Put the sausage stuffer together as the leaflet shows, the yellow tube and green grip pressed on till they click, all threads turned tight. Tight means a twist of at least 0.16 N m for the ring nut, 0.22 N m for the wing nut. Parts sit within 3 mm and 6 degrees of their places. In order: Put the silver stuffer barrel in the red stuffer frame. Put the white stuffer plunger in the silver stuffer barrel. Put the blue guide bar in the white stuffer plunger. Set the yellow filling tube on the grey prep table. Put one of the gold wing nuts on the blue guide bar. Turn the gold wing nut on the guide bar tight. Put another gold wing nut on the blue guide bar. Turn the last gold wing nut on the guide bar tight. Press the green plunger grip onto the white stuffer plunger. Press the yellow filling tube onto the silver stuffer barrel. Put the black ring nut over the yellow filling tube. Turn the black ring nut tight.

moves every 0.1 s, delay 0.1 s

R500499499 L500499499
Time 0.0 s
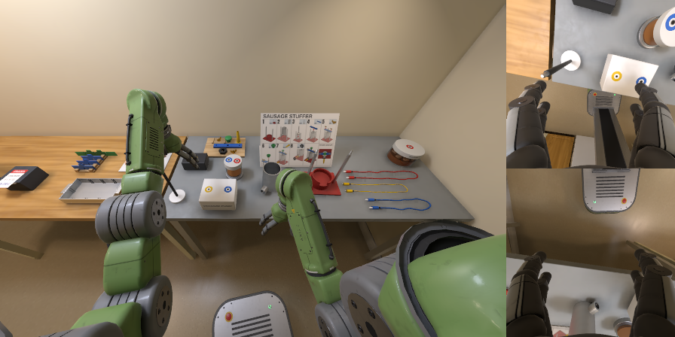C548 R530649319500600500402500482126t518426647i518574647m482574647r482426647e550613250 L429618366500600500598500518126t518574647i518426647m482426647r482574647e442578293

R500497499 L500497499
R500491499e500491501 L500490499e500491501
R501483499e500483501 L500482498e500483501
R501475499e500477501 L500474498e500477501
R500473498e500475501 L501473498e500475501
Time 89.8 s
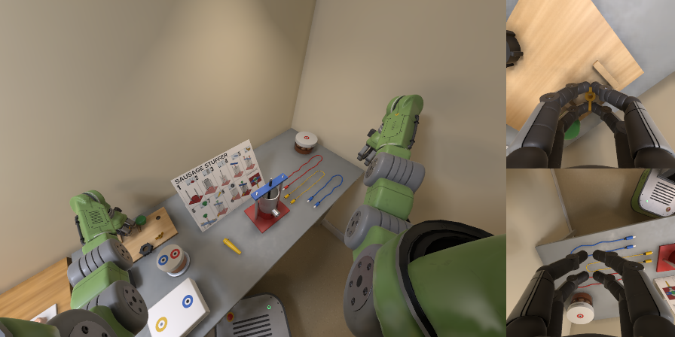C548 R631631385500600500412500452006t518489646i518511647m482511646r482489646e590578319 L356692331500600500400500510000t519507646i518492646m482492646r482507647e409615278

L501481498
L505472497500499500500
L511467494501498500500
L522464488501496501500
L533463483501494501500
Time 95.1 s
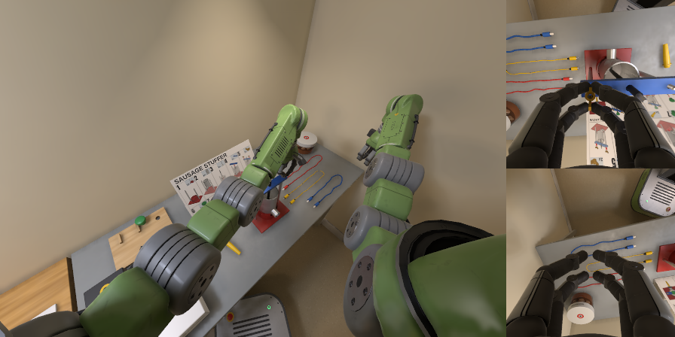C548 R630631385500600500412500452006t518489646i518511647m482511646r482489646e589578319 L535633370502600499417501445000t519507646i518492646m482492646r482506647e494584305

L498504497
L498504497
L498503497
L498502497
hold
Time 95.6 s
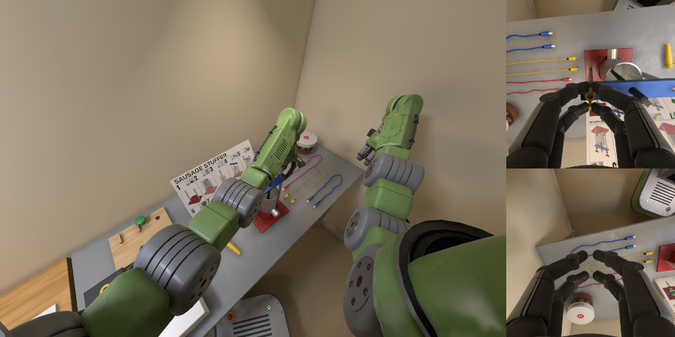C548 R630631385500600500412500452006t518489646i518511647m482511646r482489646e589578319 L535636370502600499417501445000t519506646i518492646m482492646r482506646e493585305

hold
L497499497500525500500t500484491i500524486m500525485r500476486
L497499497500549499500t500473482i500539472m500540471r500461471
L497499497501559499500t500465472i500548456m500549455r500452455
L497498497501559499500t500465472i500548455m500549455r500452454
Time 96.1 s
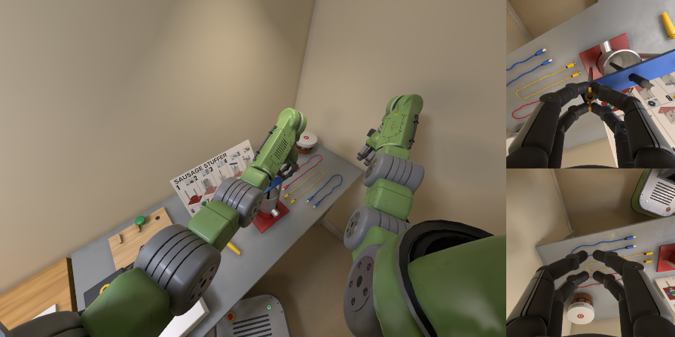C548 R630631385500600500412500452006t518489646i518511647m482511646r482489646e589578319 L535636370502600499401501487000t519505645i518492646m482493646r482506646e493585305

L498498497501559499500
L498498497501560499500i500549455
L497498496501560499500t500466474m500548455
L497498496501559500500
L497498496501559500500
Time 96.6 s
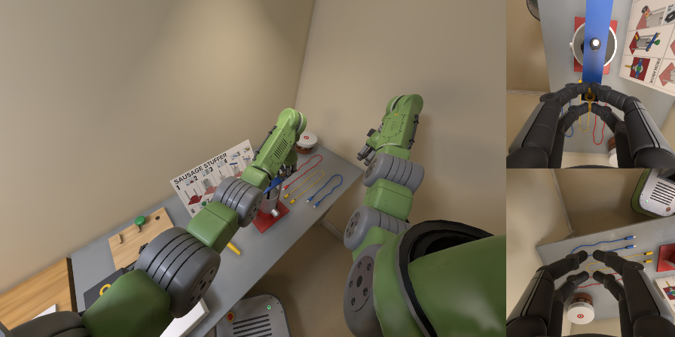C548 R630631385500600500412500452006t518489646i518511647m482511646r482489646e589578319 L535636370502600499442502582000t519505645i518492646m482493646r482506646e493584304

L497498496501560499500
L497498496501560499500
L497498496501560499500
L497498496501559499500
L497498496501559498500t500473482i500541469m500540469r500460469
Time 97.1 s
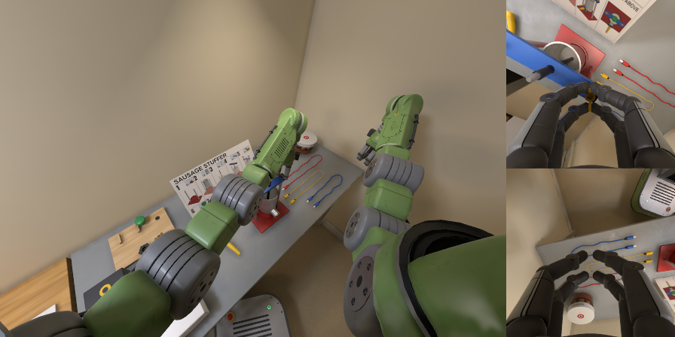C548 R630631385500600500412500452006t518489646i518511647m482511646r482489646e588578319 L535636370501600499546501589000t519505645i518492645m482493646r482506646e493581304

L496498496501559498500t500490495i500516492m500516492r500484492e500496501
L496498496501560499500t500501500i500500501m500500501r500500501e500495502
L497498497501560499500t500501500i500499500m500499500r500501500
L497497497501556499500t500501499i500498500m500498500r500500499
L497490497501535500500
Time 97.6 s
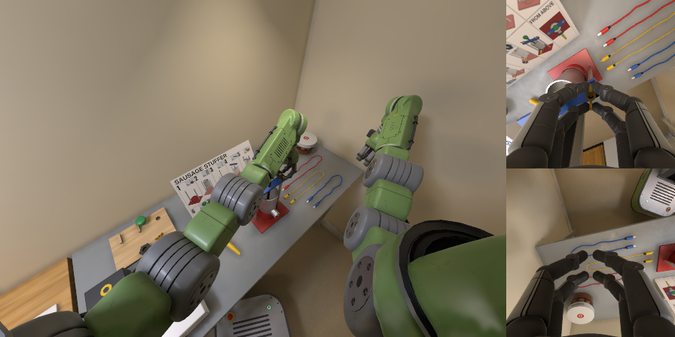C548 R630632385500600500412500452006t518489646i518511647m482511646r482489646e589579319 L535637370501600499600499501002t519508646i518490647m482492646r482510648e493580304

L498483497501513501500
L499485498r500496498
L498494496500496501500m500499500r500499499
L498499497500476500500t500502501i500499500m500498500r500502500
L498499497500455500500t500502502i500500501m500499501r500501501
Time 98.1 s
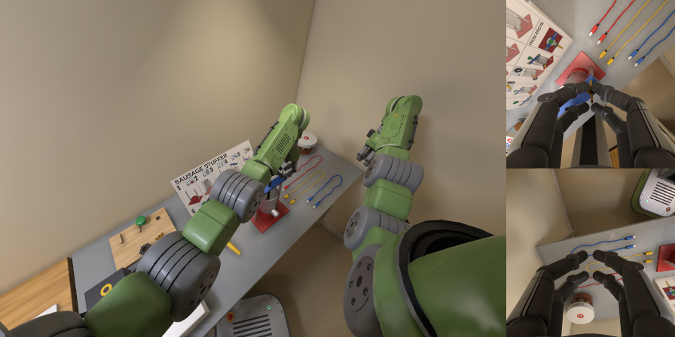C548 R630632385500600500412500452006t518489646i518511647m482511646r482489646e589579319 L535632370500600500599500486002t519508645i518490646m482491646r482509646e494576304

L498499497500444500500t500499500i500506498m500507498r500494498
L499499497500442500500t500500501i500501500m500501500r500500501
L499499497500442500500m500499500r500501500
L498499497500442500500
L498499497500442500500
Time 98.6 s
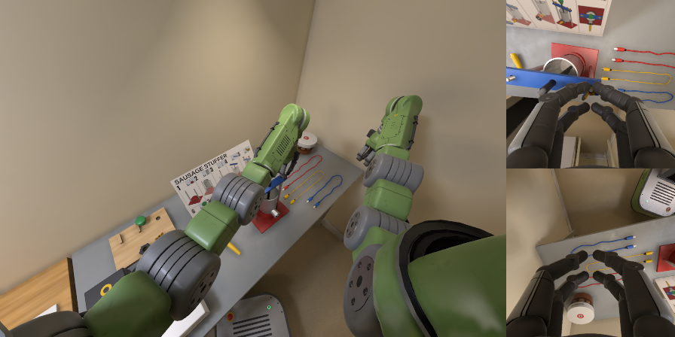C548 R630632385500600500412500452006t518489646i518511647m482511646r482489646e589579319 L535632370500600500564500577002t519510646i518491646m482491646r482509646e494580304

L498499497500442500500
L498499497500442500500
L498499497500442500500
L498499498500442501500
L498499498500442500500
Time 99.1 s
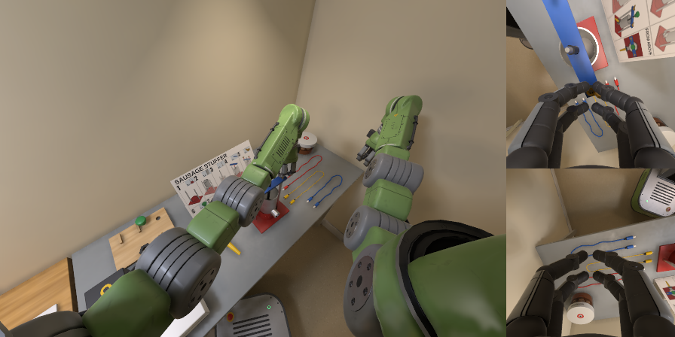C548 R630632385500600500412500452006t518489646i518511647m482511646r482489646e589579319 L535632370500600500463500593003t519510647i518491646m482490646r482510646e494583304

L498499497500442500500
L498499497500442500500
L498498497500442500500
L498499497500442500500
L498499497500442500500
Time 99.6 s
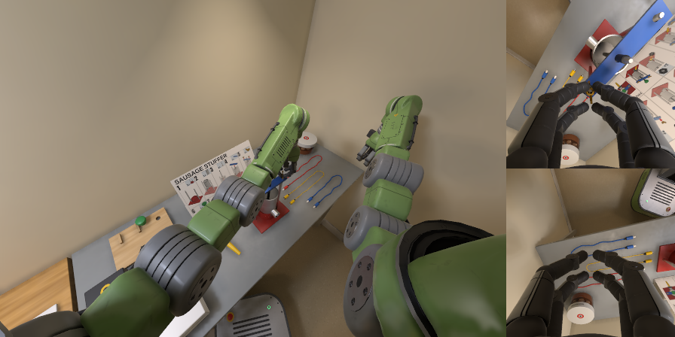C548 R630632385500600500412500452006t518489646i518511647m482511646r482489646e589579319 L535632370500600500401500513003t519510647i518491646m482490646r482510646e494583305

L498498497500442500500
L498499497500442500500
L498500497500442500500
L498508497501441500500
L498515497501445500500
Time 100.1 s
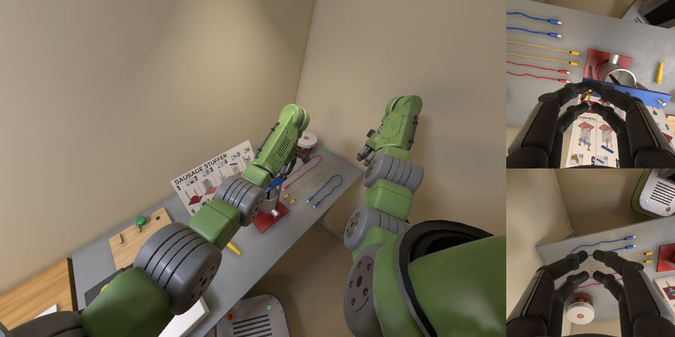C548 R630632385500600500412500452006t518489646i518511647m482511646r482489646e589579319 L535632370500600500441500419003t519510647i518491646m482490646r482510646e494583305

L498512497500466500500
L498504497500487500500
hold
hold
L498498497500525500500
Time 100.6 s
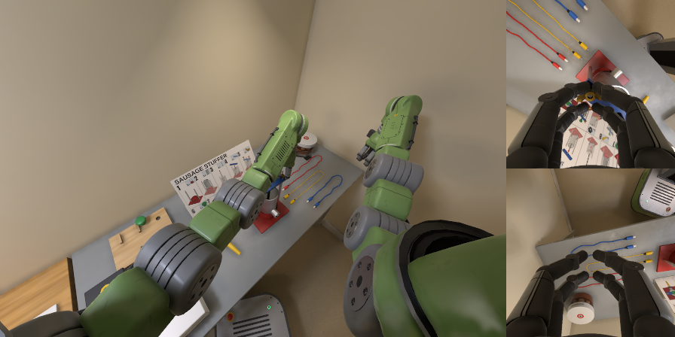C548 R630632385500600500412500452006t518489646i518511647m482511646r482489646e589579319 L535637370500600500479500402003t519510647i518491646m482490646r482510646e494586304

L499499497500550500500
L499499497500560499500
L498499497500560499500
L498499497500560500500
L498499497500560500500
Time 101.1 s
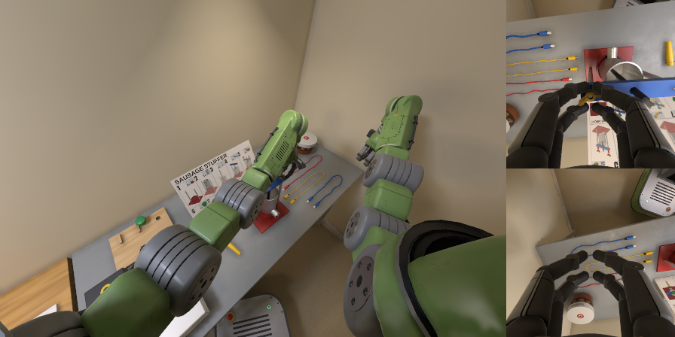C548 R630632385500600500412500452006t518489646i518511647m482511646r482489646e589579319 L535637370500600500410500456003t519509647i518491646m482490646r482510646e494585304

L498499497500560500500e501499500
L498499497501560500500t499501500
L498499497500561500500
L498498497500561500500
L498498497500560500500m500499501
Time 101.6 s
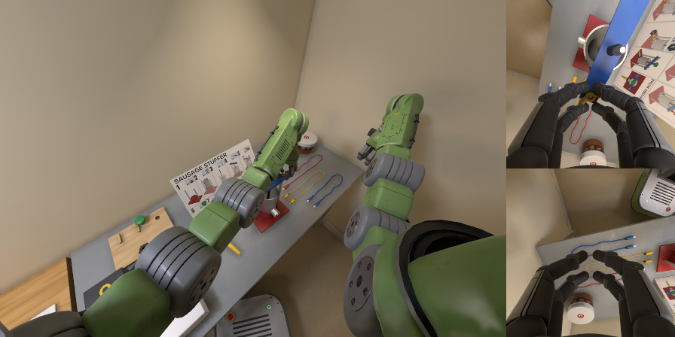C548 R630631385500600500412500452006t518489646i518511647m482511646r482489646e589578319 L535636370500600500420500560003t518510647i518491646m482490646r482510646e494584304

L498499497500560500500
L498499497500561500500
L498499497501561500500e500499500
L498499497501560500500
L498497497500552500500
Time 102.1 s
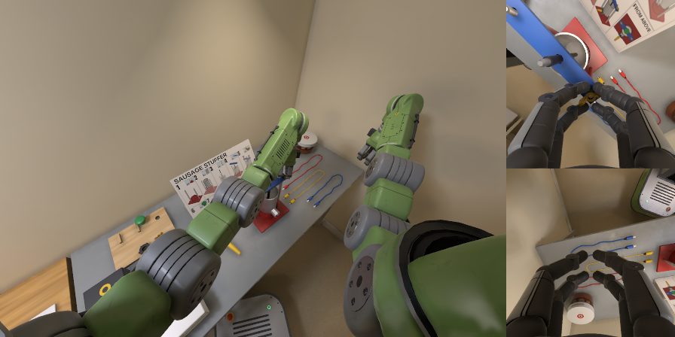C548 R630630385500600500412500452006t518489646i518511647m482511646r482489646e589578319 L535636370500600500518500598004t518510647i518491646m482490647r482510646e494583304

L498489497500512500500t501500500
L498482497500467500500
L499486497500444500500
L498494497500440500500
L498498497500440500500
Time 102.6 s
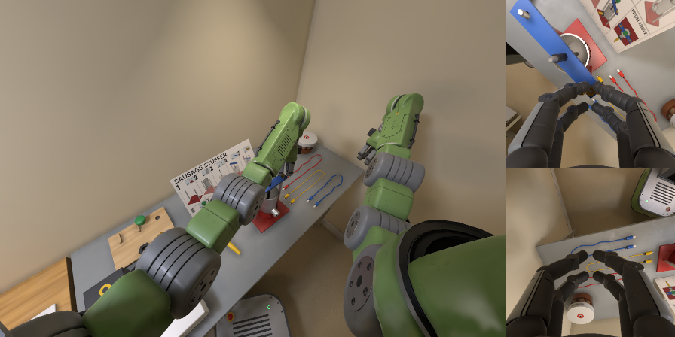C548 R630630385500600500412500452006t518489646i518511647m482511646r482489646e589578319 L535631370500600500494500600004t519510647i518491646m482490647r482510646e494581305

L498499497500440500500m500500499
L498499497500440500500
L498499497500440500500
L498499497500439500500
L498499497501440500500
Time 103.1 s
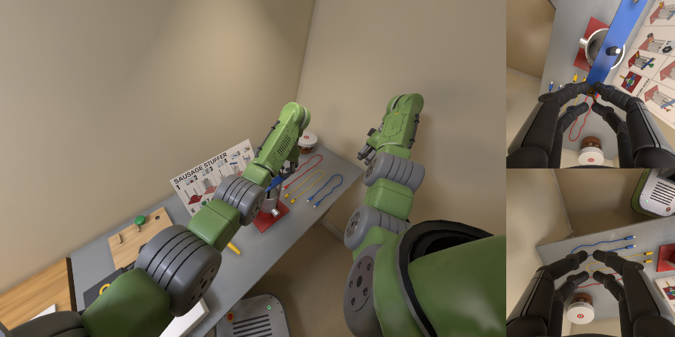C548 R630630385500600500412500452006t518489646i518511647m482511646r482489646e589578319 L535631370500600500408500539004t519510647i518491646m482490646r482510646e494582305

L498499497501440500500
L498499497500440500500
L498498498500439500500
L498501497500439500500
L498508497500440499500
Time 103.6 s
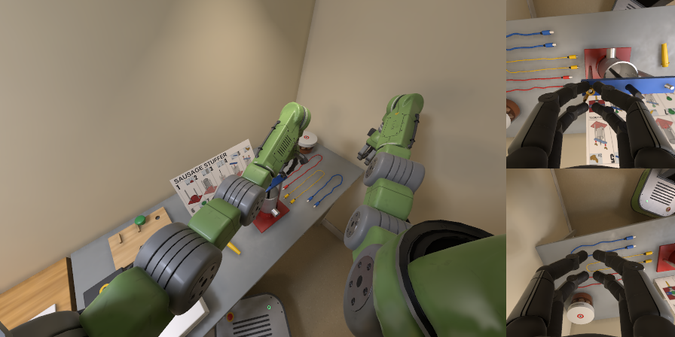C548 R630630385500600500412500452006t518489646i518511647m482511646r482489646e589578319 L535631370499600500424500435004t519510647i518491646m482490646r482510646e495583305

L498515497500444499500
L497512497500464500500
hold
L499499497501498500500
L499499497
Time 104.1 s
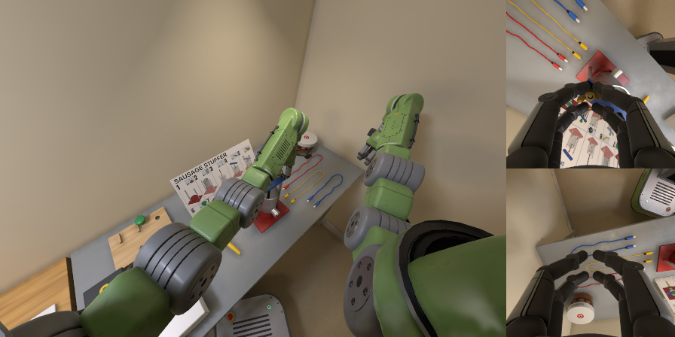C548 R630630385500600500412500452006t518489646i518511647m482511646r482489646e589578319 L535635370500600500479500402004t519510647i518491646m482490646r482510646e494585304

hold
L498499497500504500500
L498499498500525500500
L498499498500547500500
L498499498500558500500
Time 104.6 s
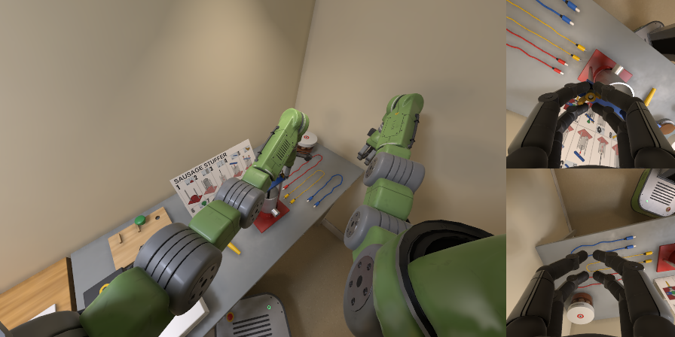C548 R630630385500600500412500452006t518489646i518511647m482511646r482489646e589578319 L535636370500600500456500410004t519510647i518491646m482490646r482510646e494585304

L498499497500560500500t499500500
L498499497500560500500m500500501
L498499497500560500500
L498499497500560500500
L498499497500561500500
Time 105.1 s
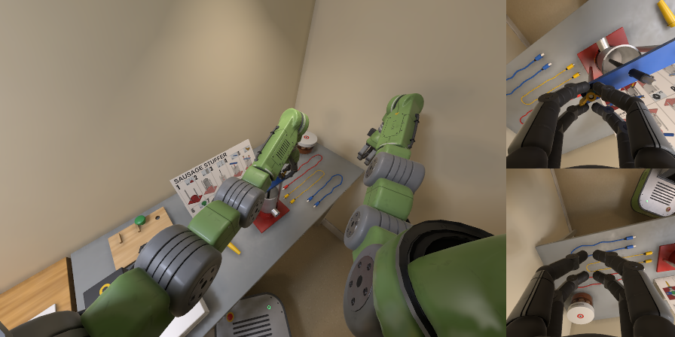C548 R630630385500600500412500452006t518489646i518511647m482511646r482489646e589578319 L535636370500600500400500498004t518510647i518491646m482490647r482510646e494584305

L498499498500561500500t500499500
L498499498500561500500
L498499498500560500500
L498499497500560500500
L498499497500560500500
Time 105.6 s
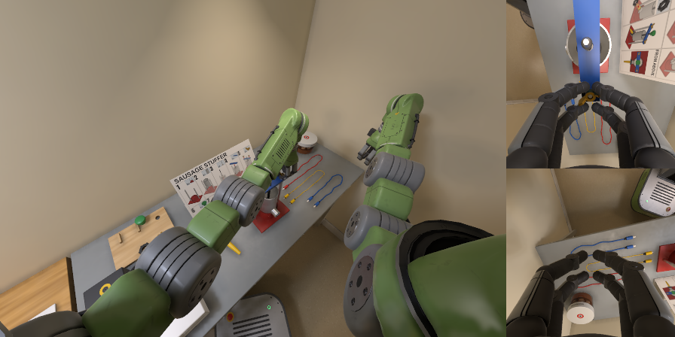C548 R630630385500600500412500452006t518489646i518511647m482511646r482489646e589578319 L536636370500600500454500589002t519509646i518491646m482490647r482510646e494583305

L498499497500560500500t500501500
L498499497500561500500m500500499
L498497497500553499500
L498489497500511499500
L498482498501466500500t499501501
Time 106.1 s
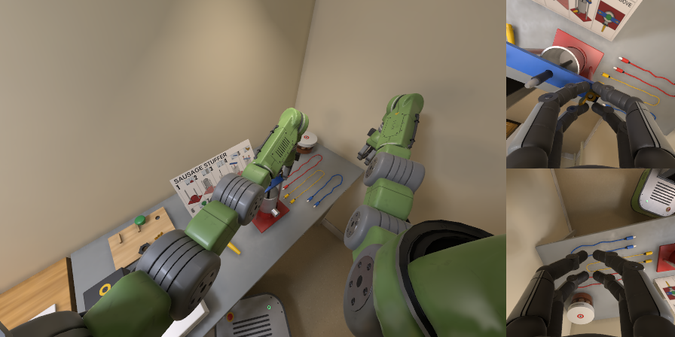C548 R630630385500600500412500452006t518489646i518511647m482511646r482489646e589578319 L535635370500600500548500588003t519509646i518491646m482490646r482510646e494580304

L499486497500444500500
L499494496500440500500
L498498497500440500500t500500499
L498499498500440500500
L498499497500440500500
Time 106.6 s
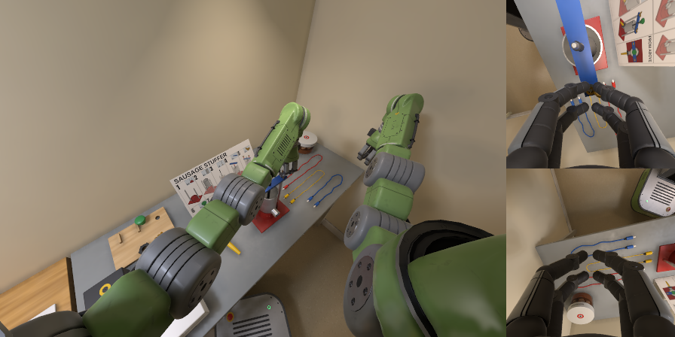C548 R630630385500600500412500452006t518489646i518511647m482511646r482489646e589578319 L535631370500600500452500587004t518510647i518491646m482490646r482510646e494581305

L498499497500440500500t501500500
L498499497500440500500
L498499497500440500500
L498499497500440500500
L498498497500439500500
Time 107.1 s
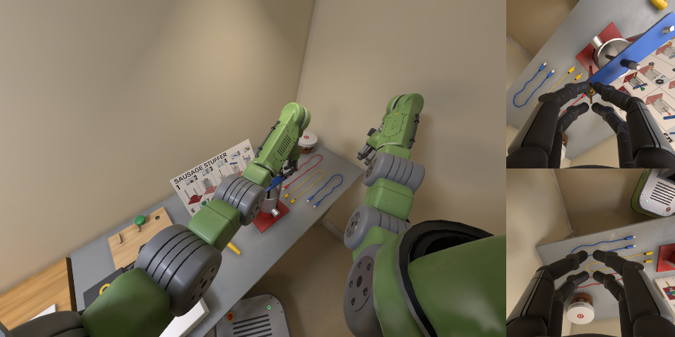C548 R630630385500600500412500452006t518489646i518511647m482511646r482489646e589578319 L535631370500600500400500496004t519510646i518491646m482490646r482510646e495582305

L498499497500440500500
L498501497500440500500
L498508497500440499500
L498515497500443499500
L497513497500464500500
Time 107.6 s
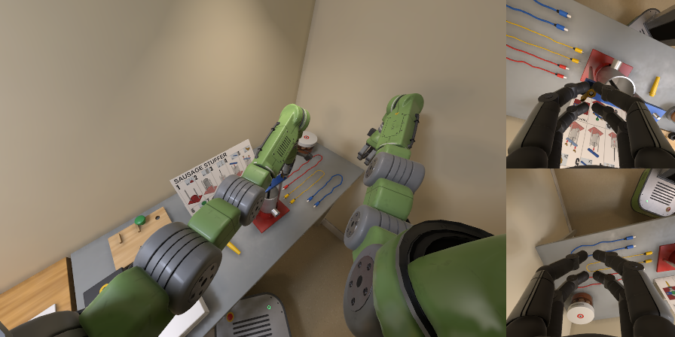C548 R630630385500600500412500452006t518489646i518511647m482511646r482489646e589578319 L536633370500600500458500409004t519510646i518491646m482490646r482510646e494583305

L498503497501486500500
L498499497
hold
L498499497500505500500
L498499497500525500500
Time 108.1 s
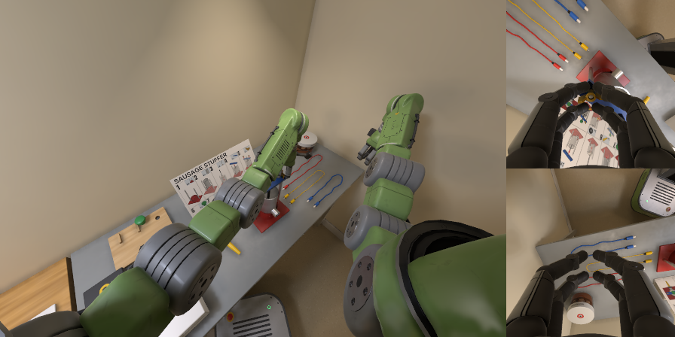C548 R630630385500600500412500452006t518489646i518511647m482511646r482489646e589578319 L535636370500600500478500402004t519510646i518491646m482490646r482510646e494585304

L497499497500547500500
L497499497500558500500
L498499497500560500500
L498499497500560500500m500500501
L498499497500560500500
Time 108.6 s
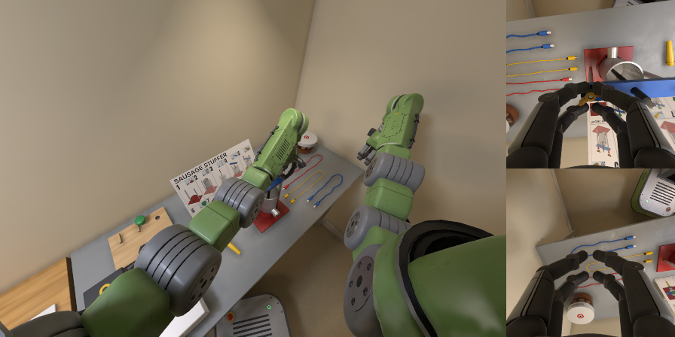C548 R630630385500600500412500452006t518489646i518511647m482511646r482489646e589578319 L535636370500600500410500456003t519510646i518491646m482490646r482510646e494584304

L498499497500560500500t499500501
L498499497500561500500
L498499497500561500500
L498499497500560500500
L498500497500560500500
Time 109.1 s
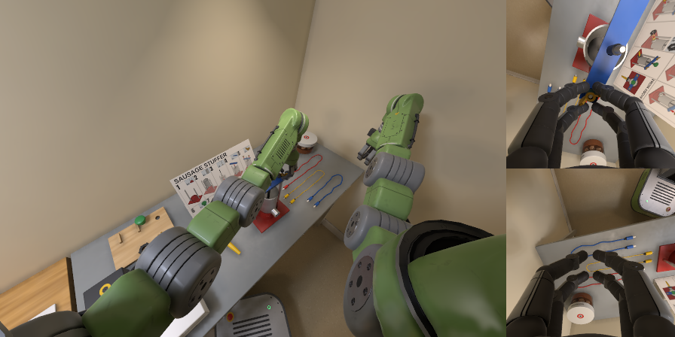C548 R630630385500600500412500452006t518489646i518511647m482511646r482489646e589578319 L535636370500600500420500561003t518510647i518491646m482490647r482510646e494583304

L498499497500560500500
L498499497500561499500
L498499497500561499500
L498499497500560500500t500501499
L498498497501552500500
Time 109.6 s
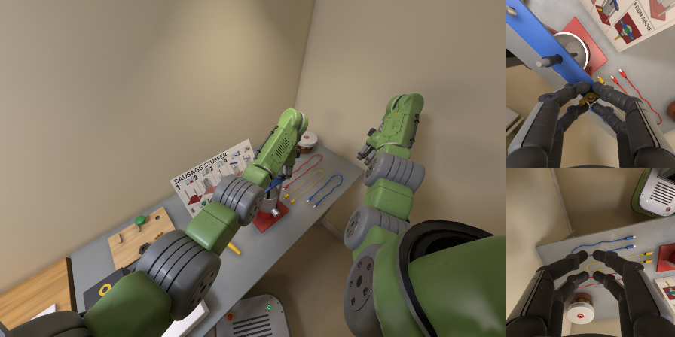C548 R630630385500600500412500452006t518489646i518511647m482511646r482489646e589578319 L535636370500600500519500598003t518510647i518491646m482490647r482510646e494581304

L498490498501512500500
L498482498500467500500m500499499
L499484498500444500500
L498494497500440500500t500499500
L498499497500440500500
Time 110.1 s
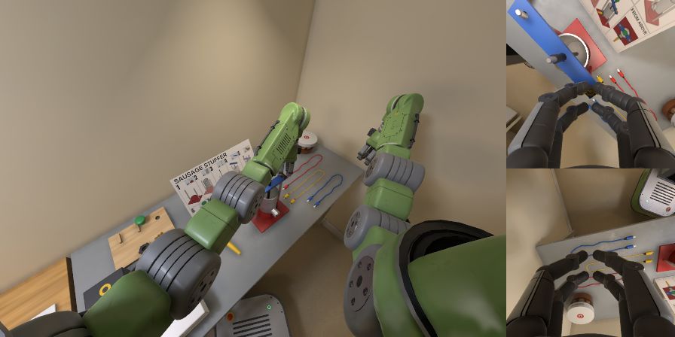C548 R630630385500600500412500452006t518489646i518511647m482511646r482489646e589578319 L535631370500600500494500600004t518511646i518491646m482490646r482510646e494579304

L498499497500440500500
L498499497500439500500
L498499497500440500500
L498499497500440500500
L498498497500440500500
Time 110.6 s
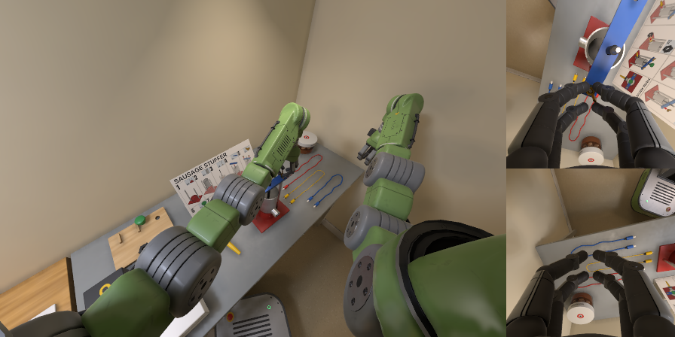C548 R630630385500600500412500452006t518489646i518511647m482511646r482489646e589578319 L535631370500600500408500539003t518510646i518491646m482489646r482510646e494582305

L498499497500440500500
L498499497500439500500
L498499497500440500500
L498500497500440500500
L498508497500440500500
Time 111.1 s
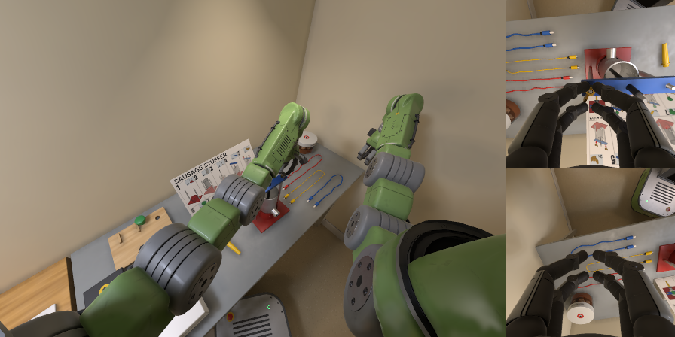C548 R630630385500600500412500452006t518489646i518511647m482511646r482489646e589578319 L535631370500600500424500435003t518510646i518491646m482489646r482510646e494582305

L498515497500444500500
L498512497501464500500
L498504497501486500500
hold
hold
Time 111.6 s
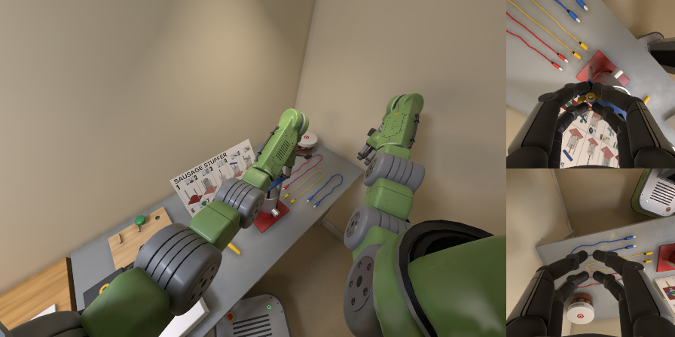C548 R630630385500600500412500452006t518489646i518511647m482511646r482489646e589578319 L535636370500600500479500402003t518510646i518491646m482489646r482510646e494585304

L498498497500525500500
L498498498500549500500
L498499498500560499500
L497500497500560500500m500501500
L497499497500560500500m500501501
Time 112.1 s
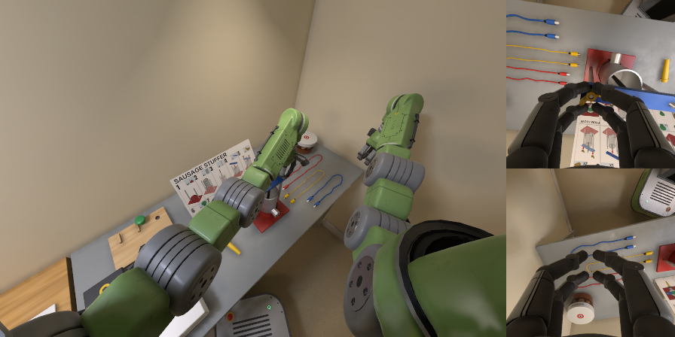C548 R630630385500600500412500452006t518489646i518511647m482511646r482489646e589578319 L535636370500600500422500437003t518509646i518491646m482490646r482510646e494584305

L498499497500560500500t500501501
L497499497500560500500
L497499497500561500500
L498500498500560500500t500502501
L498499498500560500500
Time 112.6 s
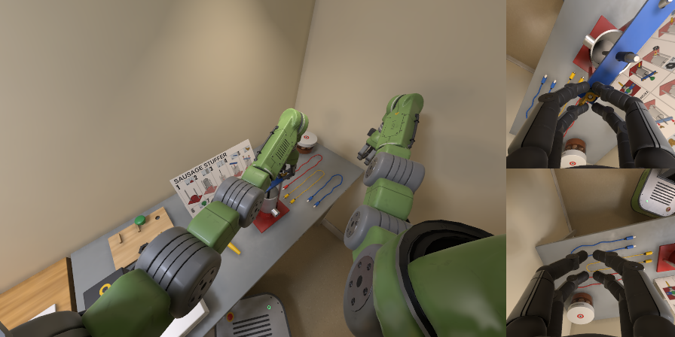C548 R630630385500600500412500452006t518489646i518511647m482511646r482489646e589578319 L535636370500600500409500542002t519509646i518491646m482490647r482510646e494584304

L498499497500561500500
L498499497500561500500
L498499497500560499500
L498499497500560499500
L498499497500560500500m500500499
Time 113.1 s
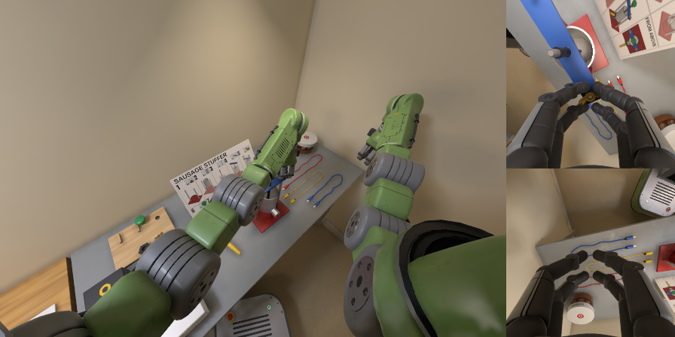C548 R630630385500600500412500452006t518489646i518511647m482511646r482489646e589578319 L535636370500600500496500600004t519510647i518491646m482490647r482510646e494581304

L498498497501552500500
L498490497501511500500
L498482497500467500500m500499500
L498484498500445500500
L498494497500440500500t500499499
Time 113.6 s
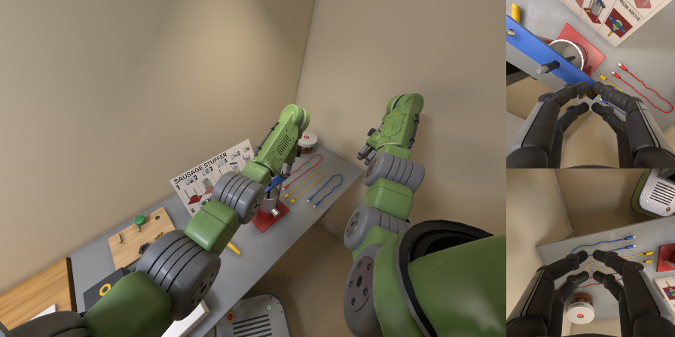C548 R630630385500600500412500452006t518489646i518511647m482511646r482489646e589578319 L535631370500600500516500599004t519511647i518491646m482490646r482510646e494579304

L498499497500439500500
L498499497500440500500
L498499497500440500500
L498499497500440500500
L498499497500439500500
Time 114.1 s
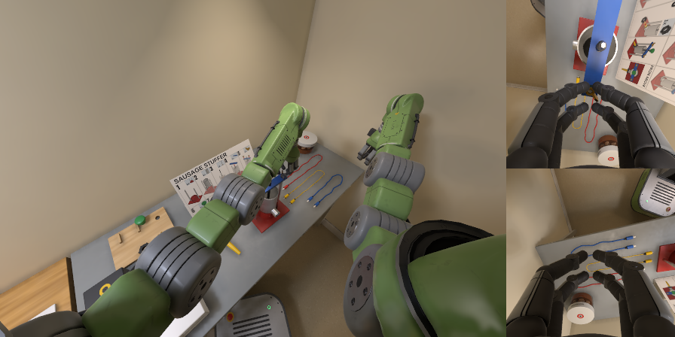C548 R630630385500600500412500452006t518489646i518511647m482511646r482489646e589578319 L535631370500600500419500559003t519510646i518491646m482490646r482510646e494581305

L498499497500439500500
L498499497500440500500
L498498497500440500500
L498499497500440500500
L498501497500440500500
